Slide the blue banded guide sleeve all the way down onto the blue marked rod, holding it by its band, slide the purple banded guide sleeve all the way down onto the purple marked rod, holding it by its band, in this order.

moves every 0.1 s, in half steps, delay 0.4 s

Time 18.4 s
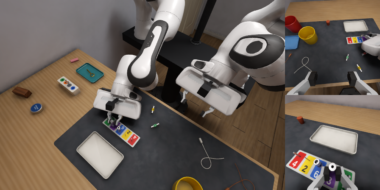C555 R481642310476552418404500528011e534574436 L553607310453571447425500566060e639504382

R500510500
R500510500
R500510500
R500508500
R500506500
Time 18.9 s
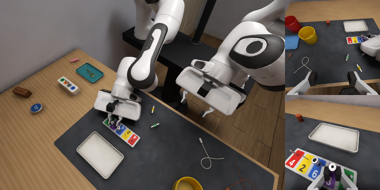C555 R481645310476552418404500528011e534576436 L553607310453571447425500566060e639504382

hold
hold
R500500500
hold
hold
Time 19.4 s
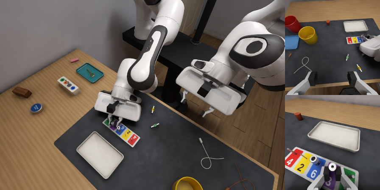C555 R481646310476551418404500528011e534577436 L553607310453571447425500566060e639504382

hold
R500500500500500500510
R500500500500500500508
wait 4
R502496506
R508486522
